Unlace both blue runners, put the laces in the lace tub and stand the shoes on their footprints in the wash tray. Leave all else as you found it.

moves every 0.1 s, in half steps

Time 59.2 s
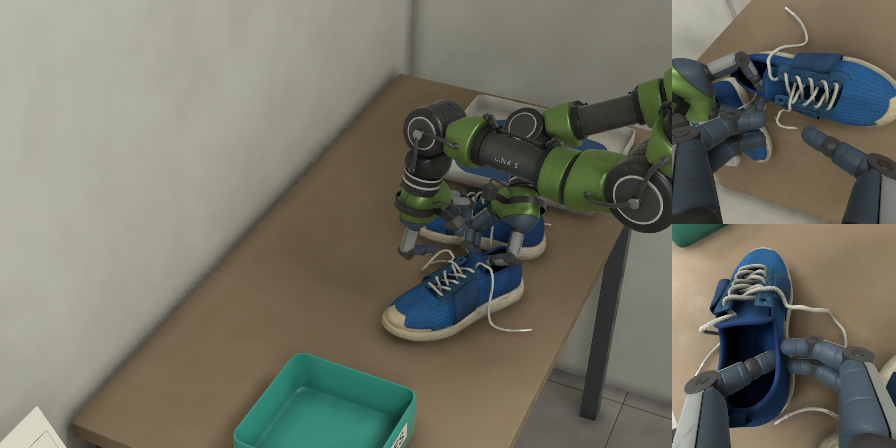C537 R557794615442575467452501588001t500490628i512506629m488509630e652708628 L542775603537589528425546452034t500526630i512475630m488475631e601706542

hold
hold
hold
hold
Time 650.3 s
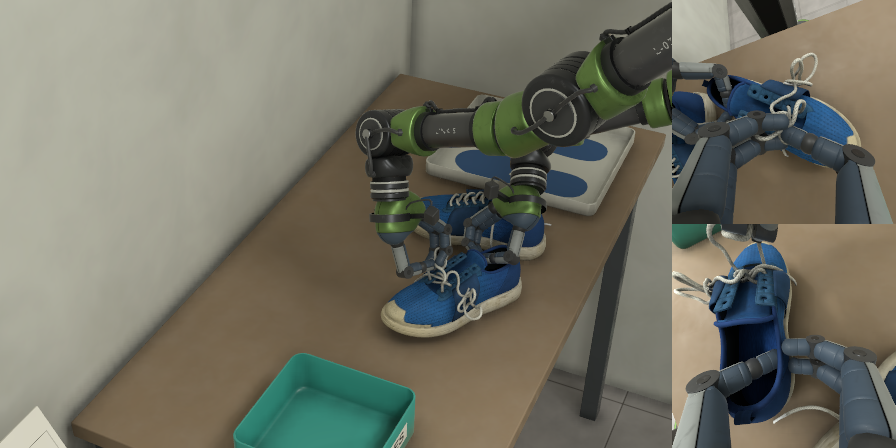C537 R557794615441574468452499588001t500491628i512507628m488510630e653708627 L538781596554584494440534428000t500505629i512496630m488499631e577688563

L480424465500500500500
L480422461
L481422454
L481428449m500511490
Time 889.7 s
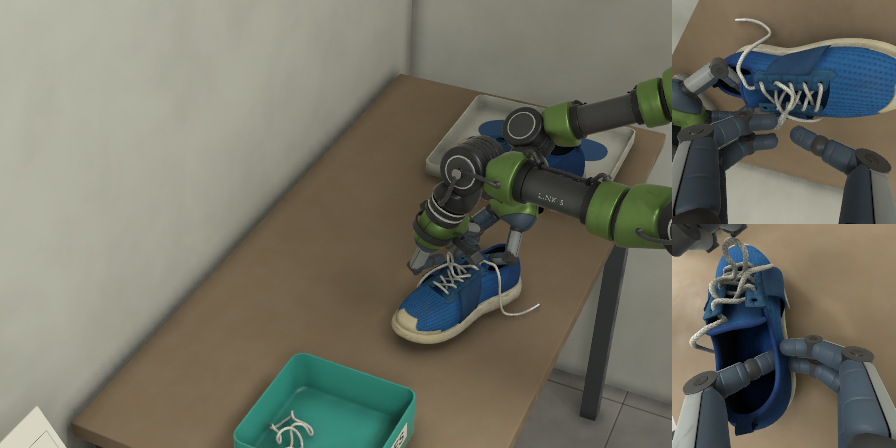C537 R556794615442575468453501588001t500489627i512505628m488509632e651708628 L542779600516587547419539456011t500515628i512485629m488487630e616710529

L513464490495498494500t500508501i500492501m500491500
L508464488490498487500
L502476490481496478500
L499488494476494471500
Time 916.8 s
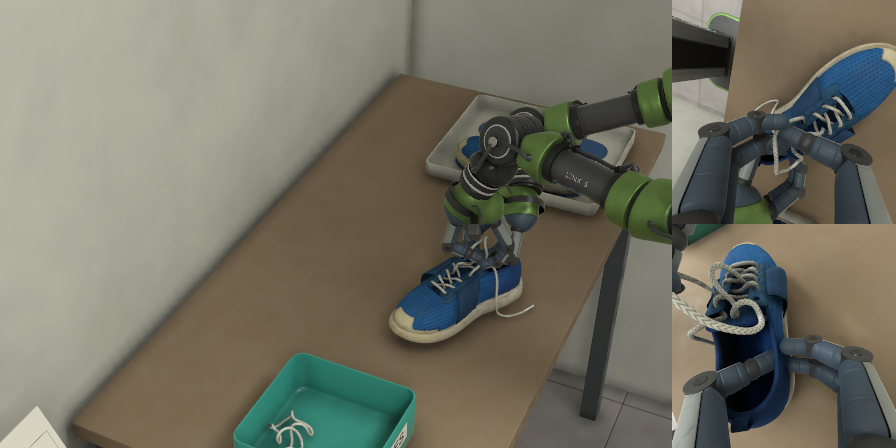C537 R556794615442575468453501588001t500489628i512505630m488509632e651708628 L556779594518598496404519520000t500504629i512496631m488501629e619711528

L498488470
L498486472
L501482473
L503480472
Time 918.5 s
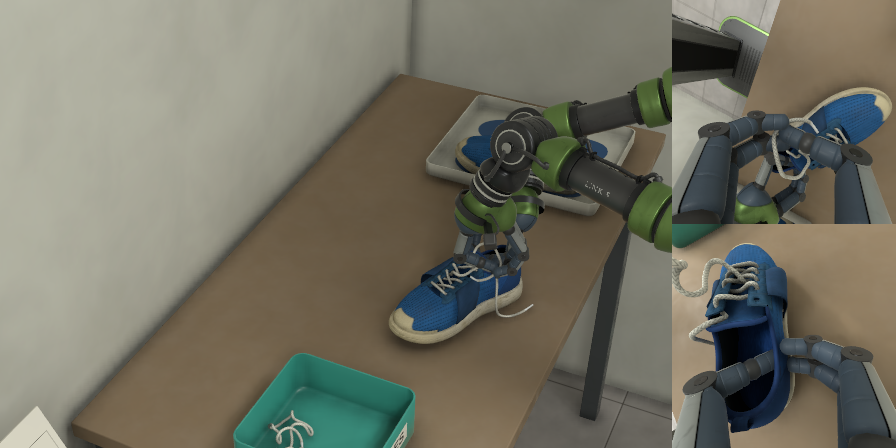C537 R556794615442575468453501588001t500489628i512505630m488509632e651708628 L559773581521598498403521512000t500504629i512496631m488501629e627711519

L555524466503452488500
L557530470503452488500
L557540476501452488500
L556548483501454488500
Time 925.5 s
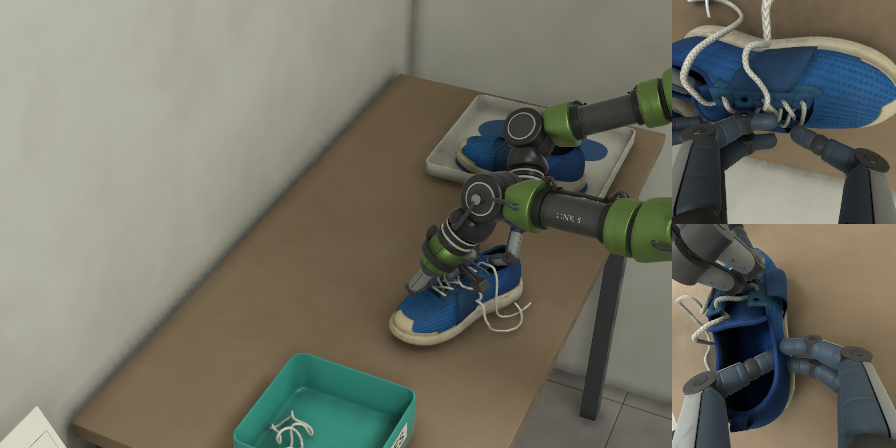C537 R556794615442575468453501588001t500489628i512505630m488509632e651708628 L539789599496586552420528447012t500515630i512486631m488486631e619711527

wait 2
L499500498
L497500497
L496500495
L494500496
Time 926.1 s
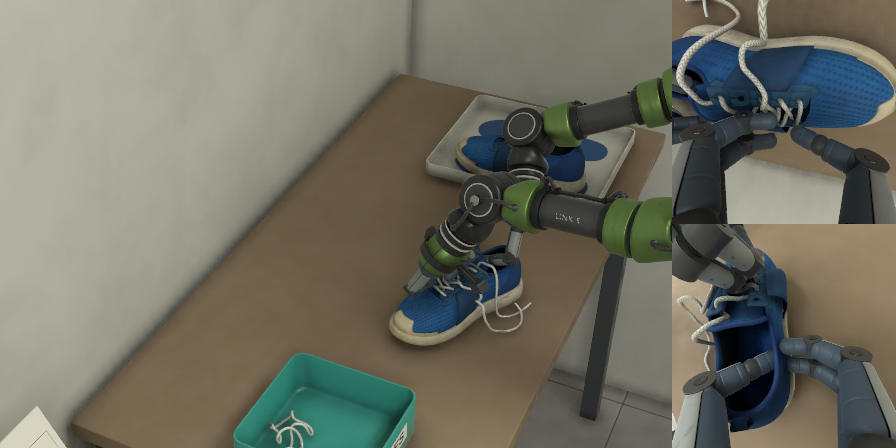C537 R556794615442575468453501588001t500489628i512505630m488509632e651708628 L538789598496586552420528447013t500515630i512485631m488486631e619711527

L494498496i500501499
L494498496i500502499
L493496494
L493496494
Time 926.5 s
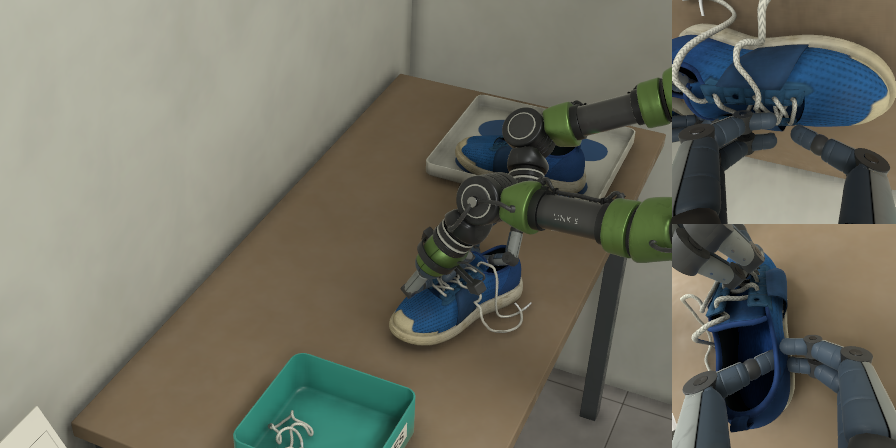C537 R556794615442575468453501588001t500489628i512505630m488509632e651708628 L537789597496586552420528447013t500515630i512484631m488486631e618711527

L493496494
L493494494i500503498
L491494495i500504498
L491494495i500505497
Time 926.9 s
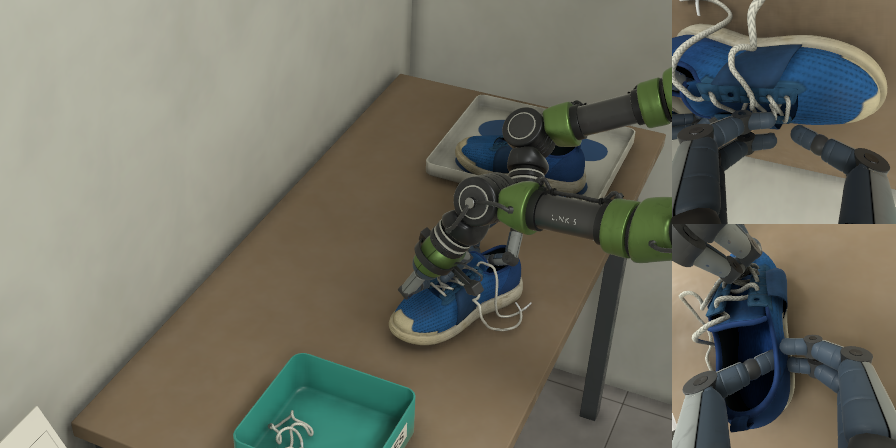C537 R556794615442575468453501588001t500489628i512505630m488509632e651708628 L536789596496586551420528447014t500515630i512483632m488486631e618711527

L489492496i500506497
L489490496
L489488494i500508496
L489486494i500509495
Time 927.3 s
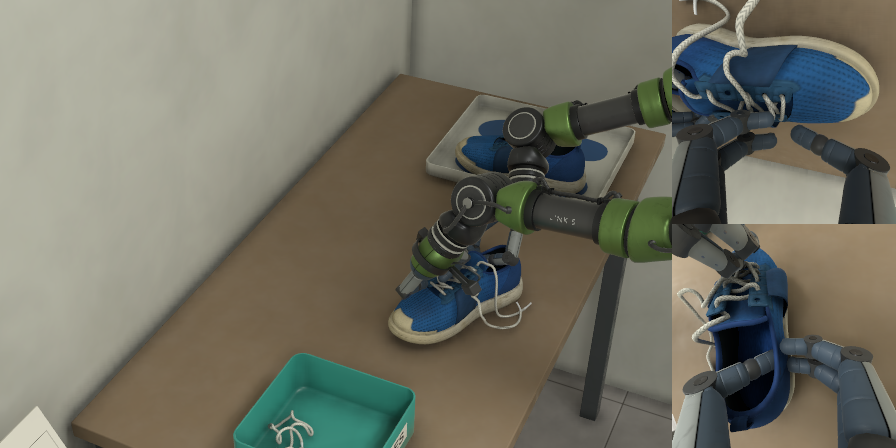C537 R556794615442575468453501588001t500489628i512505630m488509632e651708628 L535788595496586551420528447014t500515630i512482633m488486631e618711527

L489488496
Li500511494
Li500505497
L502498499i500498501
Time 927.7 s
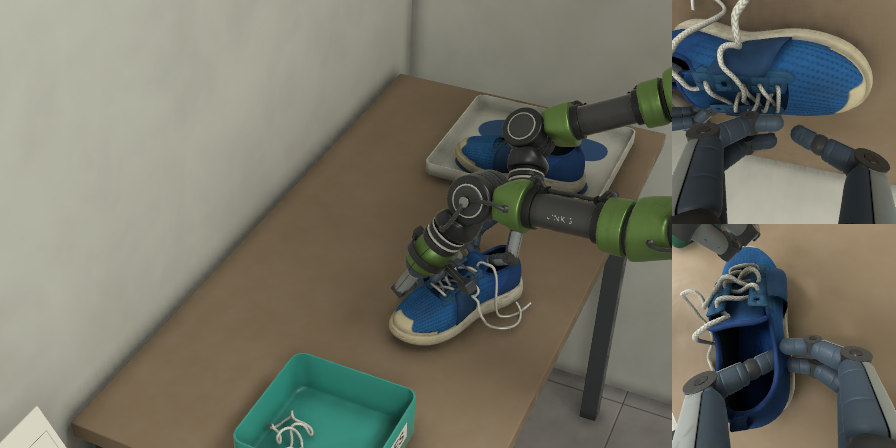C537 R556795615442575468453502588001t500489628i512505630m488509632e651708628 L534787595496586552420528447010t500515630i512491628m488486631e618711527

Li500495503
hold
hold
L497486499499500498500t500508500i500491501m500492500
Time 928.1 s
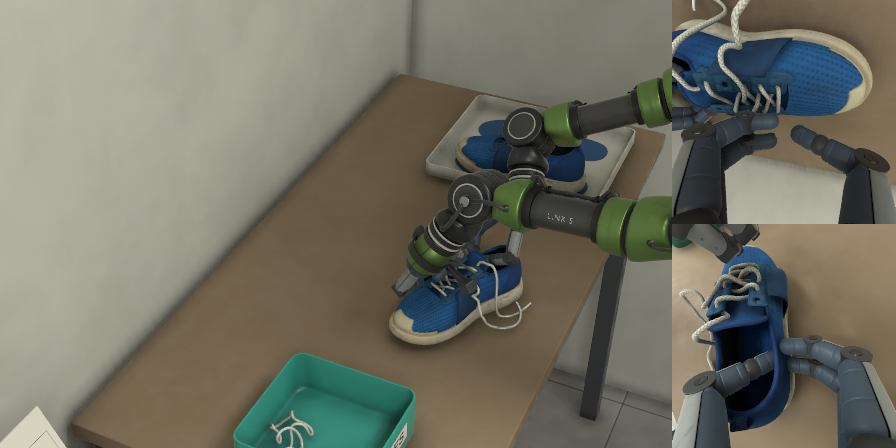C537 R557794615442575468453501588001t500489628i512505630m488509632e651708628 L534786595496586552420528447012t500515630i512486631m488486631e618711527

L494472501498502495500t500511500i500489500m500489500
L494464505492506488500i500490500
L499464512485510481500
L505468515480512474500
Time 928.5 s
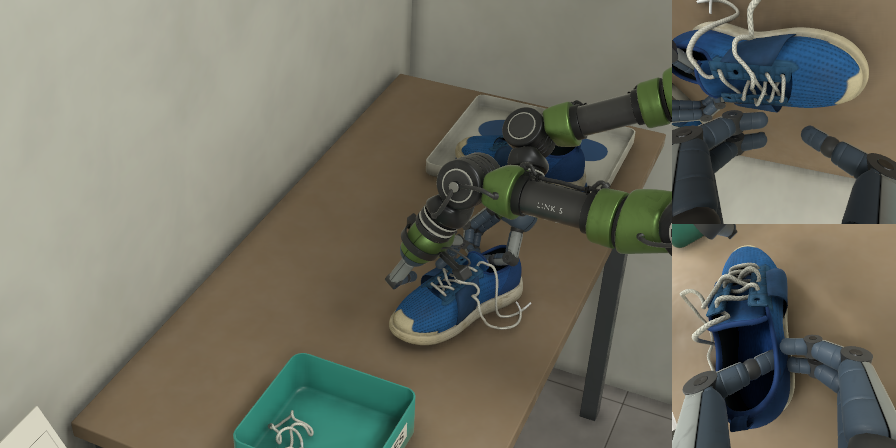C537 R557794615442575468453501588001t500489628i512505630m488509632e651708628 L533781596504588547420531448033t500526630i512476631m488476631e615710529

L511472519477514469500
L514474520474514468500
L514474522474516466500
L514474522474516466500
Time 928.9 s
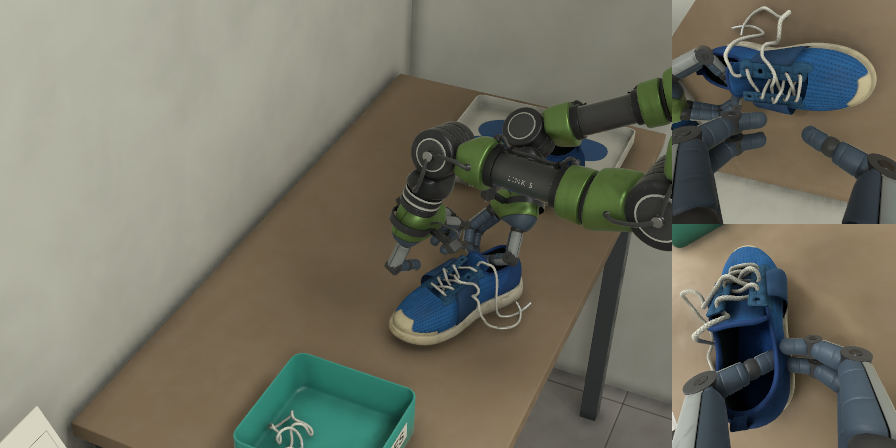C537 R557794615442575468453501588001t500489628i512505630m488509632e651708628 L535778598523591534422538450034t500526630i512475631m488475631e606709536

L514476520476516467500
L511482515483512477500
L509488509490506487500
hold
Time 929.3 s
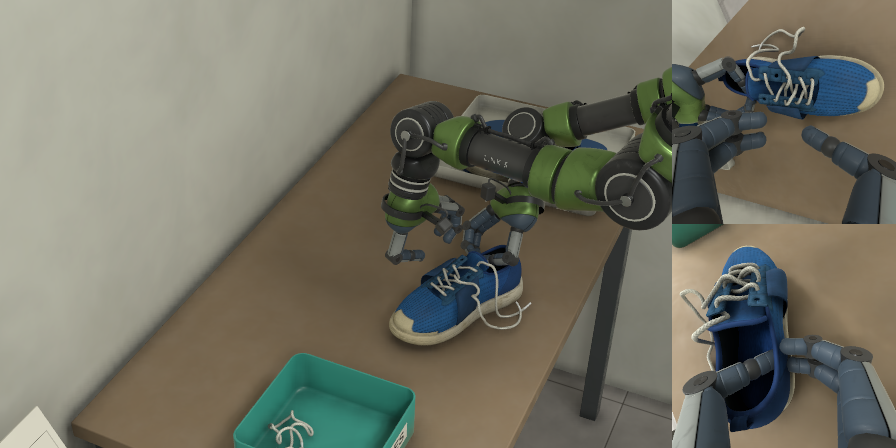C537 R557794615442575468453502588001t500489628i512505630m488509632e652708628 L537775601536590524425543450034t500526630i512475631m488475631e598705543

hold
hold
hold
L508514499504500514500t500491500i500509500m500509500
L515528495510500526500t500498499i500502499m500501499
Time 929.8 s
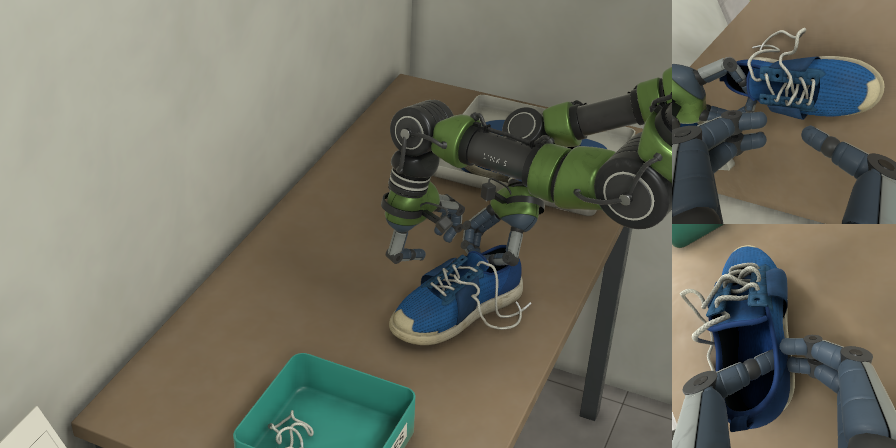C537 R557794615442575468453502588001t500489628i512505630m488509632e651708628 L537775601535591524424542450032t500525630i512476631m488476631e598705543

L524540494514500535500t500492496i500506498m500506498
L525542493515500537500t500495500i500505500m500505500
L522542499512500532500t500496501i500504501m500504501
L517540503508500523500t500497502i500504501m500504501
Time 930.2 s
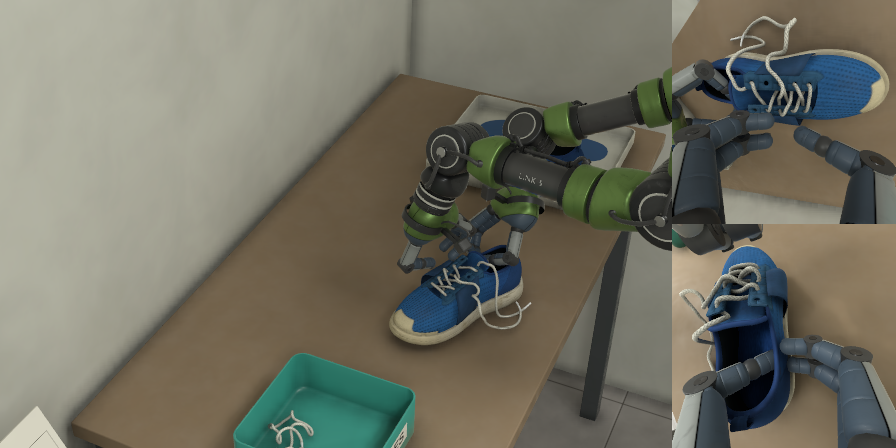C537 R557794615442575468453501588001t500489628i512505630m488509632e651708628 L540781600520594530418532453019t500518628i512482630m488482630e609709535

L511540510i500502500m500502500
L509540511t500493496i500506497m500506497
L506528508502500504500t500497500i500503500m500503500
Lt500495497i500504498m500504498
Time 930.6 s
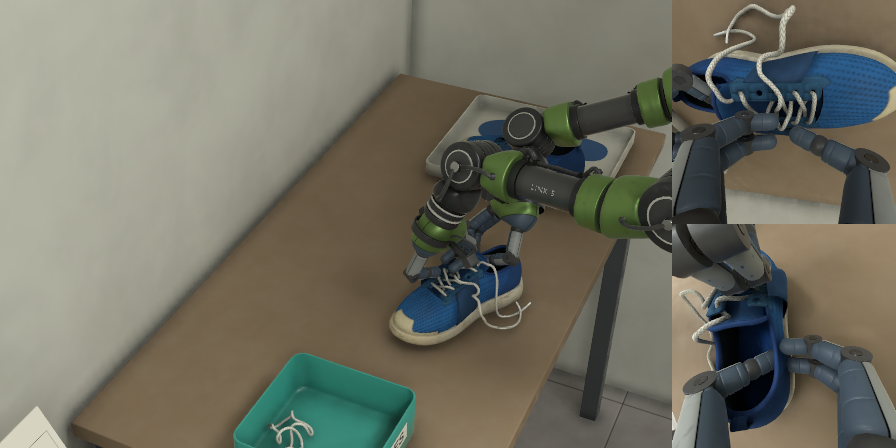C537 R557794615442575468453502588001t500489628i512505630m488509632e651708628 L541788601513594532416527454009t500513627i512487629m488487629e611709535

Lt500501502i500500501m500500501
hold
Li500499502
L501500502
Lt500496501i500504501m500504501
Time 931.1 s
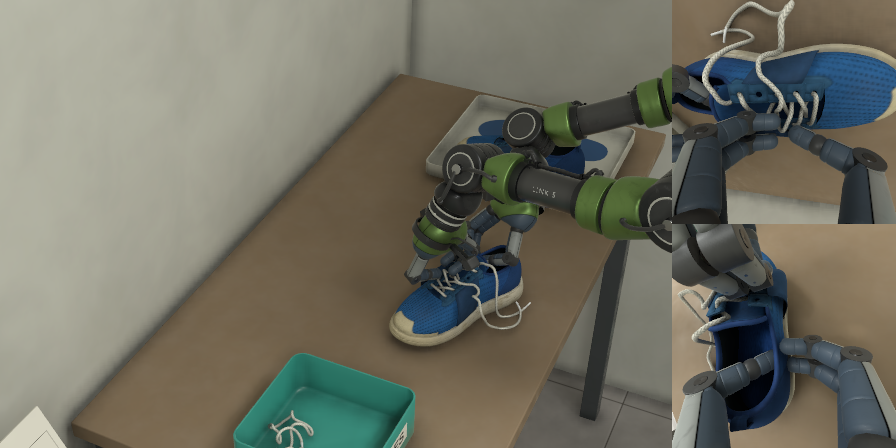C537 R556795615443575468453502588001t500489628i512505630m488509632e651708628 L541789601512594532415527454009t500513629i512488630m488487630e611709535

hold
Lt500495500i500505500m500505500
Lt500495500i500505500m500505500
Lt500495500i500505500m500505500
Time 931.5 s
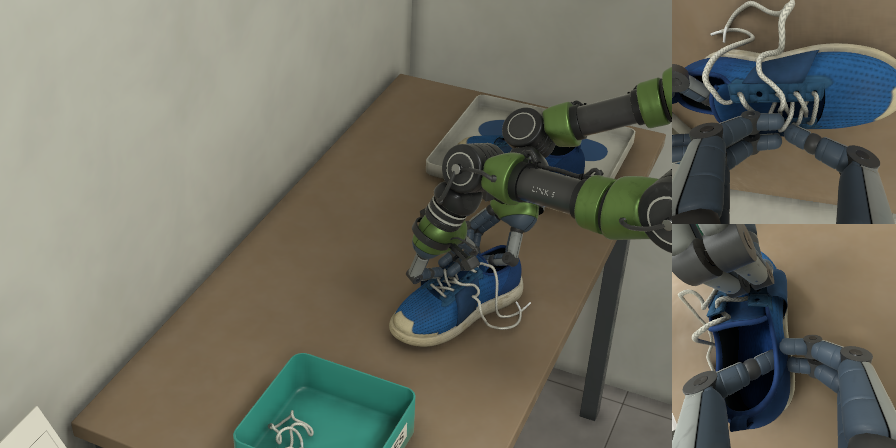C537 R556795615443575468453502588001t500489628i512505630m488509632e651708628 L541789601512594532415527454000t500508630i512492631m488492631e611709535

Lt500495500i500505500m500505500
Lt500494500i500506500m500505500
Lt500496499i500501499m500503500
Lt500492494i500507496m500505497
Lt500486488i500513492m500510493
L503500501t500482484i500517489m500514490
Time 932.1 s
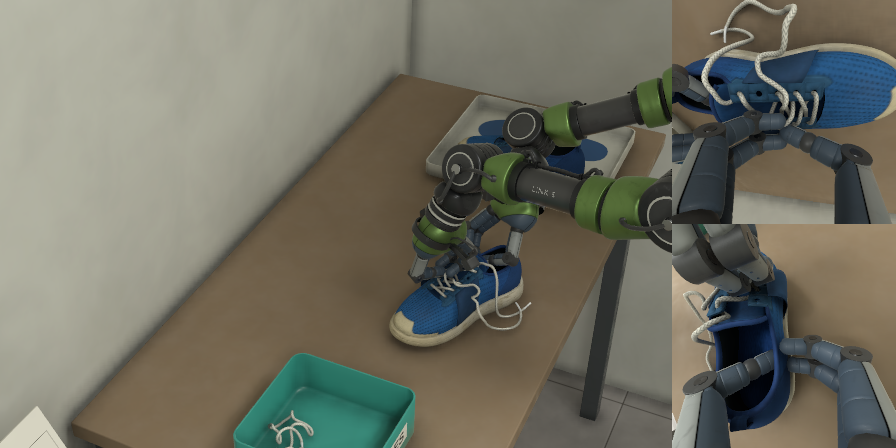C537 R557795615443575468453502588001t500489628i512505630m488509632e651708628 L541789601512594532415527454000t500505630i512493631m488497631e611709535

Lt500483487i500515491
Lm500511493
Lt500486489
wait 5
L499496498
L500492496
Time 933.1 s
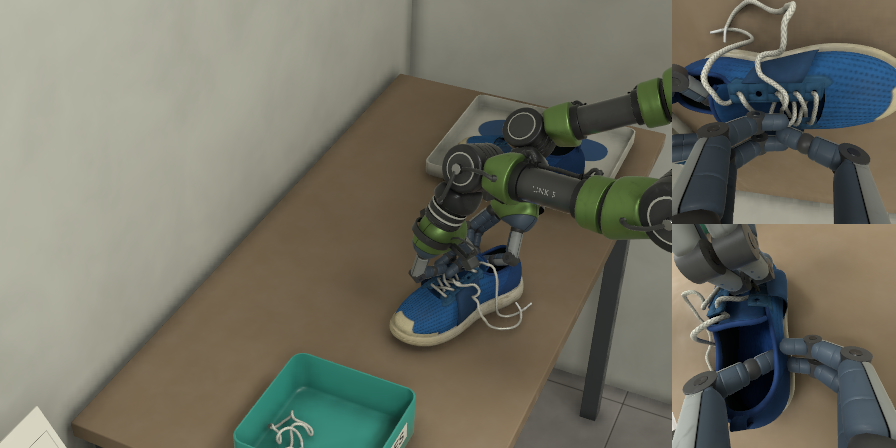C537 R557795615442575468453502588001t500489628i512505630m488509632e651708628 L541789601512594532415527454000t500501627i512496630m488499629e611709535

L500488491
L503486483
L505486476
L508488468
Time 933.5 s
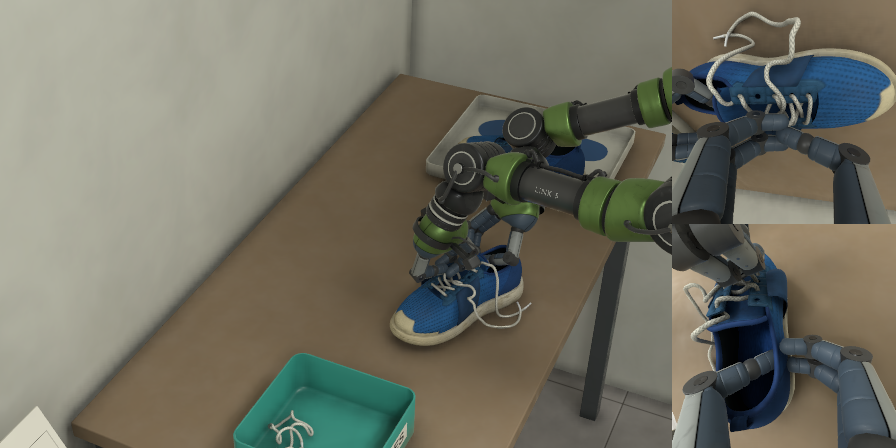C537 R557794615442575468452501588001t500489628i512505630m488509632e651708628 L541787599512594532415527454000t500501627i512496630m488499629e612710533

L511490460
L510490463
L508494474
L505496487
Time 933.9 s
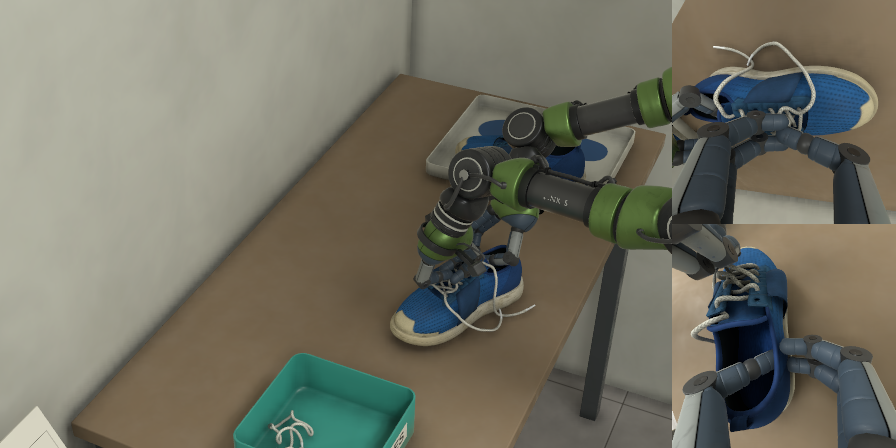C537 R557794615442575467452501588001t500489628i512505630m488509632e651708628 L543786594512594532415527454000t500501627i512496630m488499629e616710530

hold
hold
hold
hold
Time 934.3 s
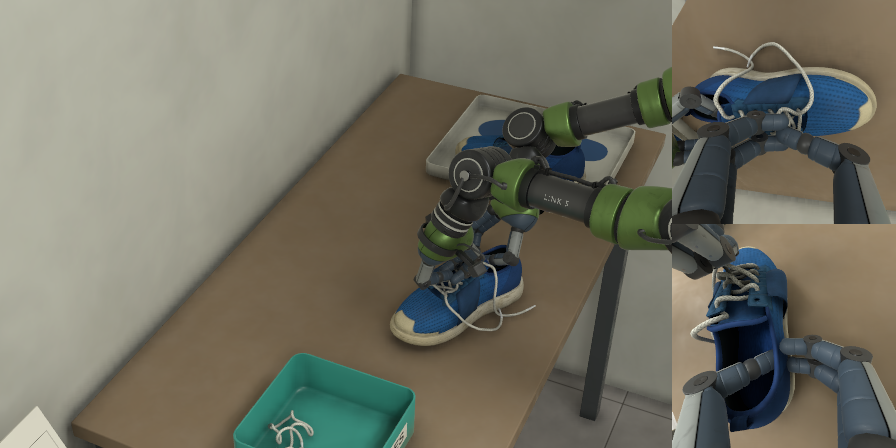C537 R557794615442575468452501588001t500489628i512505630m488509632e651708628 L543786593512594532415527454000t500501627i512496630m488499629e616710529

hold
Lt500487490
Lt500494494i500506495m500504496
Lt500510500i500492499m500489500
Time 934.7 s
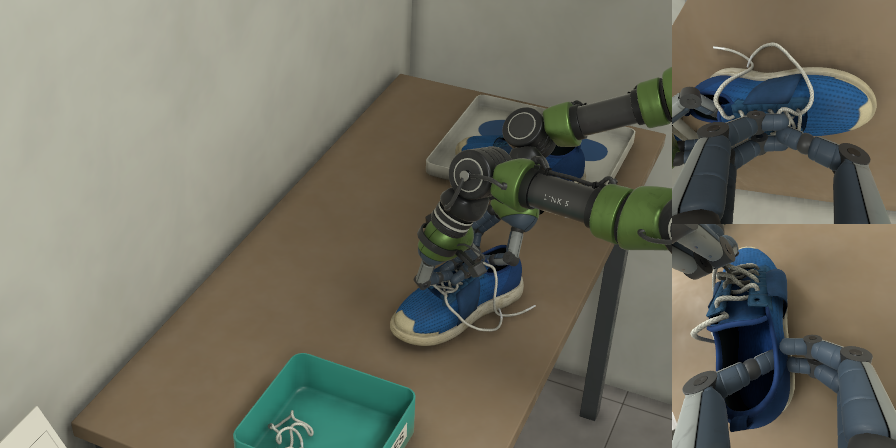C537 R557794615442575468452501588001t500489628i512505630m488509632e651708628 L543786593512594532415527454000t500501627i512496630m488498629e616710529

Lt500518501i500481500m500479501
Lt500523503i500480501m500482502
Lt500521502i500482501m500483502
Lt500511501i500492501m500491501
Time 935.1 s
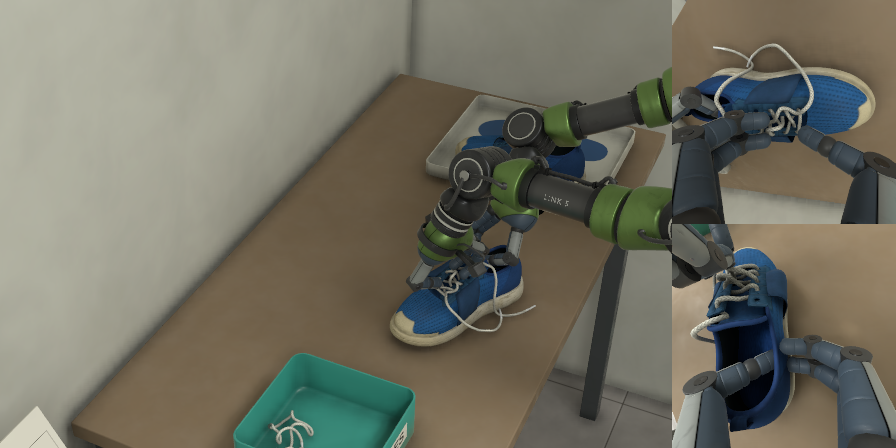C537 R557795615442575468453502588001t500489628i512505630m488509632e651708628 L543786593512594532415527454026t500522629i512478630m488480630e616710529

hold
hold
L503500503
L504498505
L509488505
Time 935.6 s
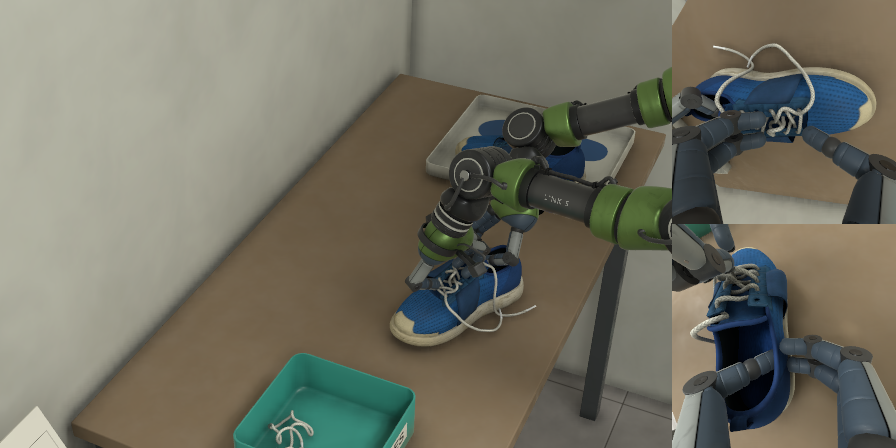C537 R557795615442575468453502588001t500489628i512505630m488509632e651708628 L543786593512594532415527454035t500527629i512474631m488475631e616710529

L510474502
L505462502498500495500
L498456505497500488500
L483462516495500478500
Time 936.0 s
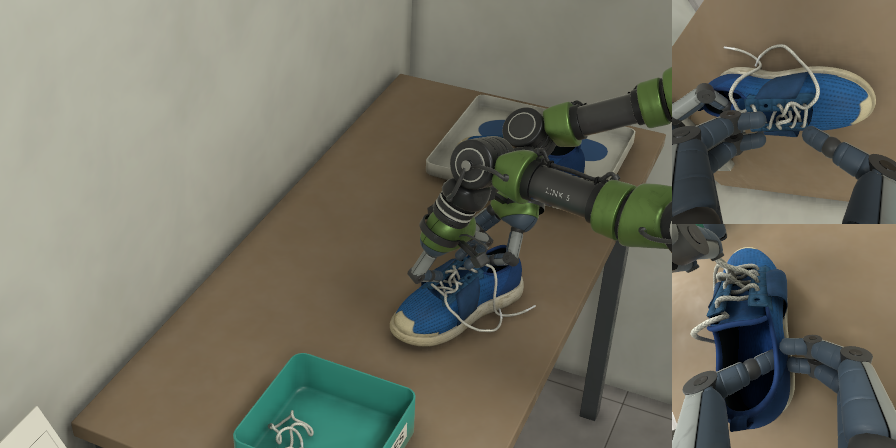C537 R557795615442575468453501588001t500489628i512505630m488509632e651708628 L544781594514594532416528453035t500527629i512474631m488475631e616710529

L472470526491500469500
L463478534488500464500
L461480535487500462500
L473484528491500471500
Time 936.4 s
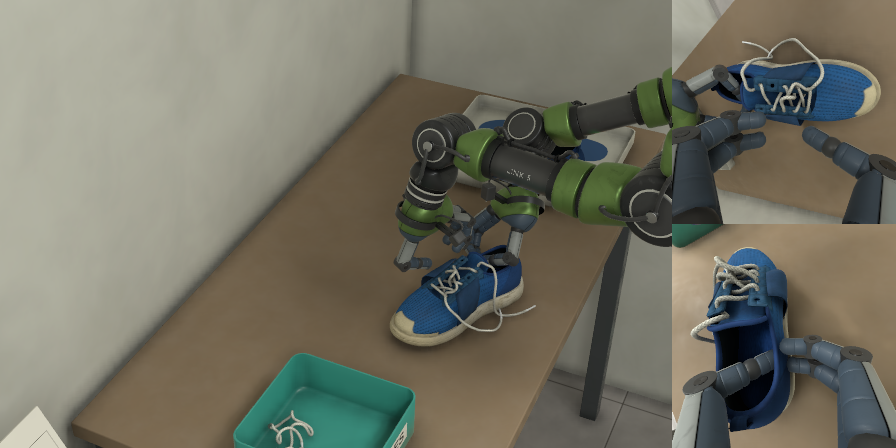C537 R557795615442575468453502588001t500489628i512505630m488509632e651708628 L539777598530591527422540452035t500527629i512474631m488475631e603707539

L485488516494500483500
hold
hold
hold
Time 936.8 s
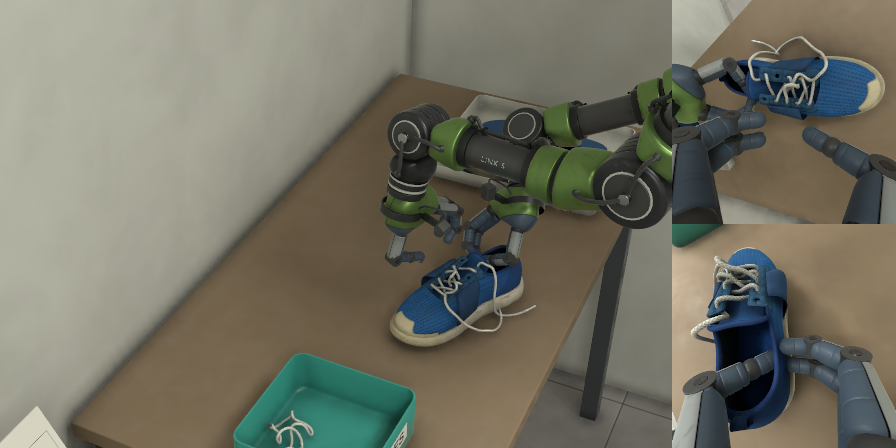C537 R557795615442575468453502588001t500489628i512505630m488509632e652708628 L537776600537589525425545451035t500527629i512474631m488475631e597705543

L502500499
hold
hold
L502500499
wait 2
L512510497500490511500t500493500i500508500m500505500
L524520494502480523500t500489500i500511500
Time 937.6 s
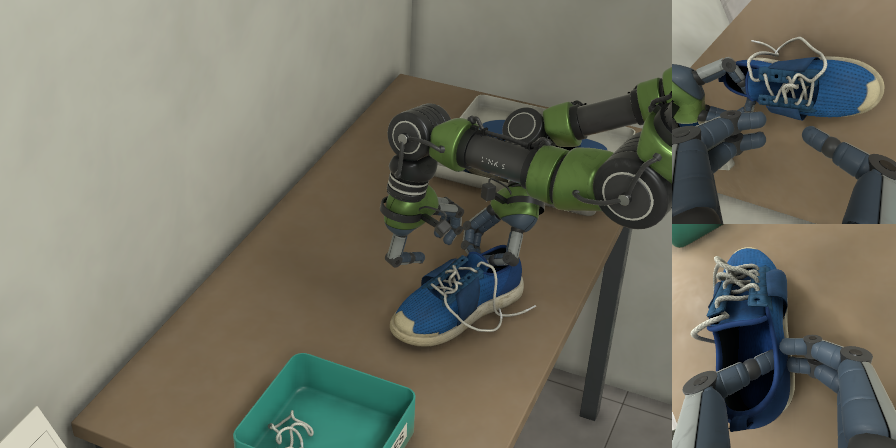C537 R557795615442575468453502588001t500489628i512505630m488509632e651708628 L537776600536590525426544450033t500526629i512475631m488476631e598705543

L533528492502474534500t500493500i500505500m500505500
L533530492503472536500t500495500i500505500m500505500
L529532496502476530500t500498500m500505500
L522536501504482523500i500502499m500501499
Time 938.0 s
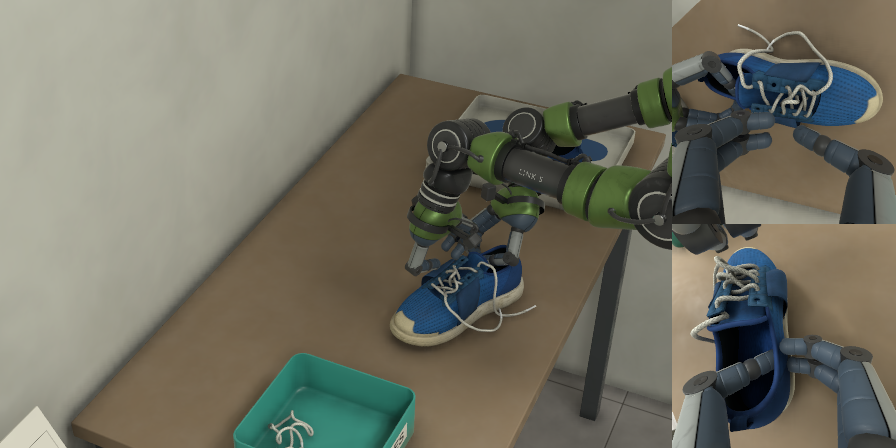C537 R557795615442575468453501588001t500489628i512505630m488509632e651708628 L541780599518594529426533441019t500518629i512483631m488481631e609709536

L515540509t500494497i500505498m500504498
L509542511t500498499i500502499m500502499
L504530509t500495497i500504498m500505498
L502516505t500502502i500499501m500501501
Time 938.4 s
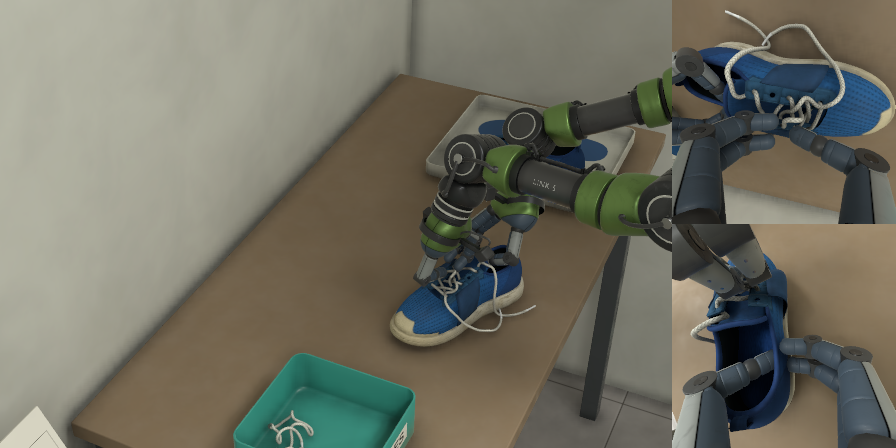C537 R557795615442575468453502588001t500489628i512505630m488509632e651708628 L543787600509595531428528437011t500514628i512486630m488484629e611709535

hold
hold
hold
Lt500496500i500504500m500504500
Lt500495500i500505500m500505500
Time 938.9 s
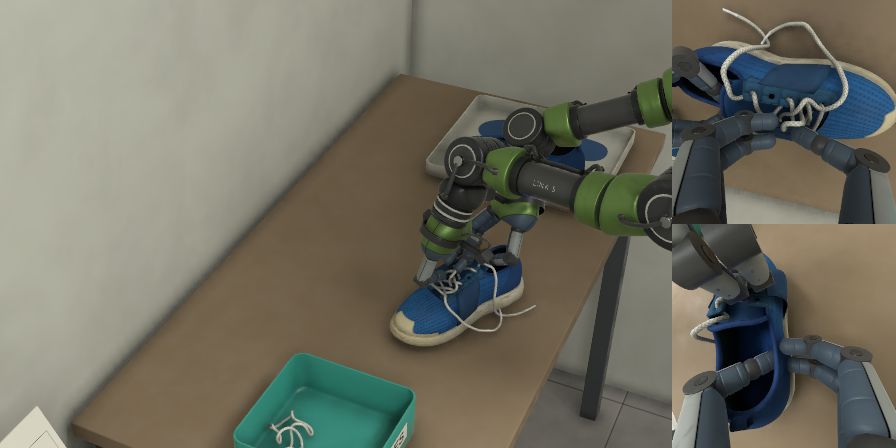C537 R557795615442575468453502588001t500489628i512505630m488509632e651708628 L543788600509594531428528437012t500515630i512486630m488486630e611709536

Lt500495500
Lt500495500i500505500m500505500
Lt500495500i500505500m500505500
Lt500495500i500505500m500505500
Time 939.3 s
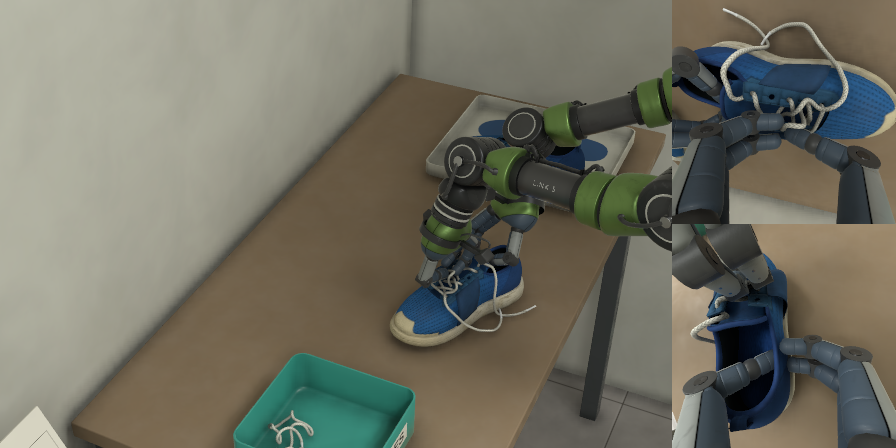C537 R557795615443575468453502588001t500489628i512505630m488509632e651708628 L543788600509594531428528437000t500509630i512492631m488492630e611709536

Lt500495500i500505500m500505500
Lt500495500i500506500m500505500
Lt500494499i500506499m500505500
Lt500496497i500504497m500502498
Lt500489492i500509494m500507495
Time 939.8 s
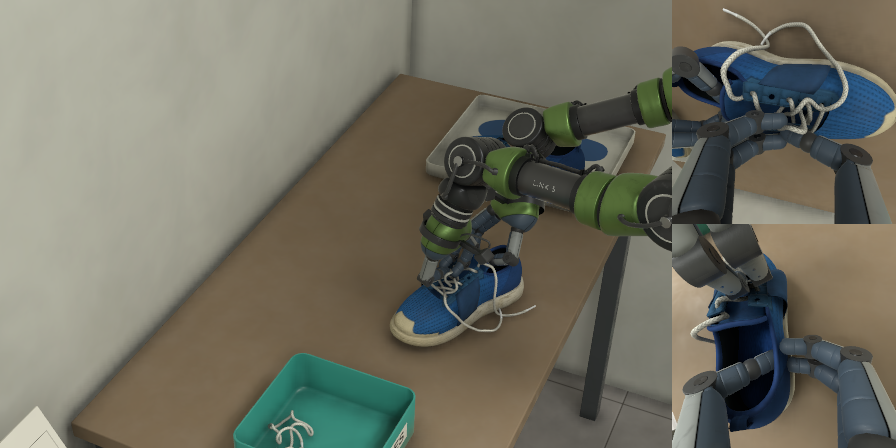C537 R557795615443575468453502588001t500489628i512505630m488509632e651708628 L543788600509594531428528437000t500505631i512494632m488496631e611709536

Lt500483486i500514490m500512492
Lt500482486i500515490m500513492
Lt500485488
hold
hold
Li500512492
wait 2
L502494499
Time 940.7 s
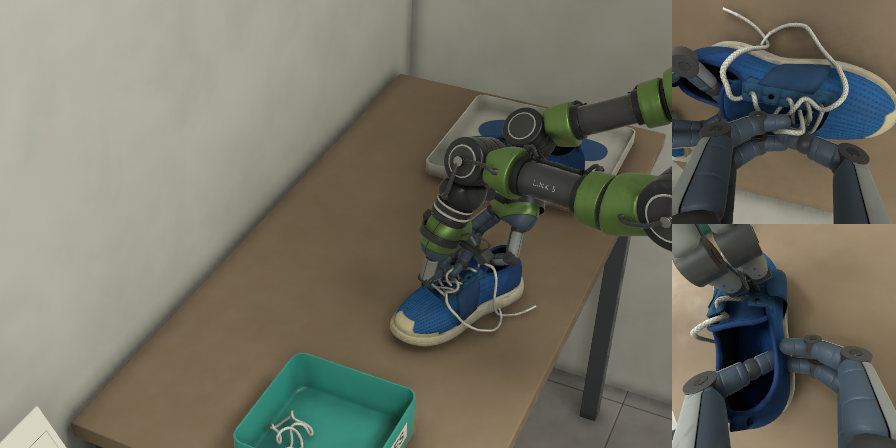C537 R557795615442575468453502588001t500489628i512505630m488509632e651708628 L543788600509594531428528437000t500500627i512498630m488499629e611709536

L498488496
L497482493
L495476489
L494470481
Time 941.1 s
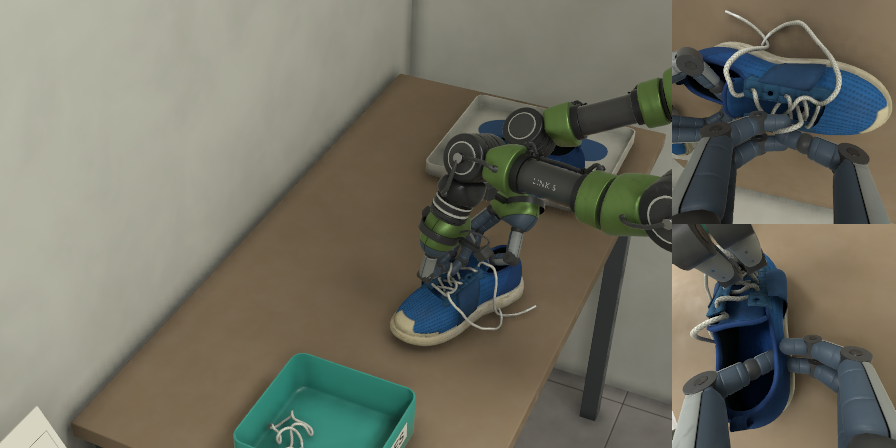C537 R557794615442575468453502588001t500489628i512505630m488509632e651708628 L542786599509594531428528437000t500500627i512498630m488499629e611709535

L493466470
L494466457
L496470447
L499478454
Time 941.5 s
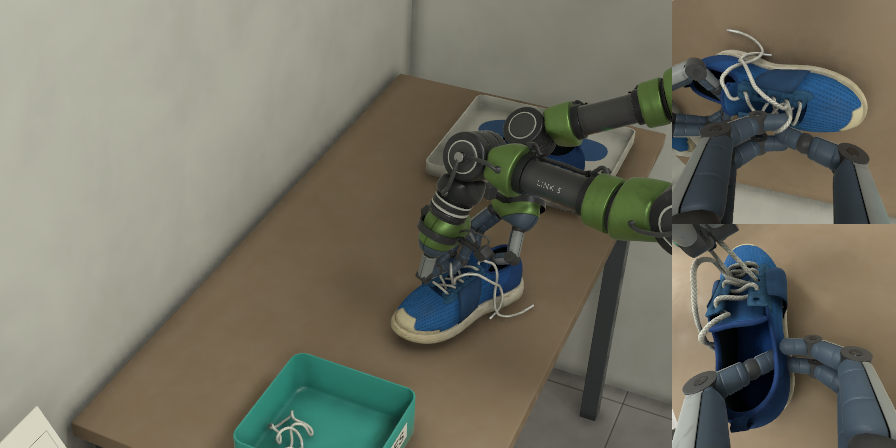C537 R557794615442575467452501588001t500489628i512505630m488508632e652708628 L542781593509594532428528437000t500500627i512497632m488499629e613710532

hold
Li500514489
L497492493498500501500
hold
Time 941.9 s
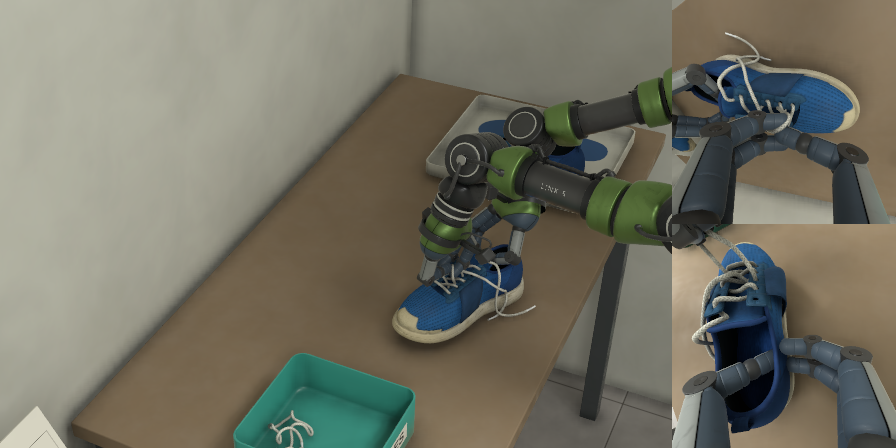C537 R557794615442574467451501587001t500489628i512505630m488508632e652708628 L542781591509594532428528437000t500500627i512496632m488499629e615710530

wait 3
L499496498t500490492i500511491m500508495
L500498500t500504498i500498496m500496499
L501500502t500518502i500486499m500482502
L502498505t500522502i500480499m500478501
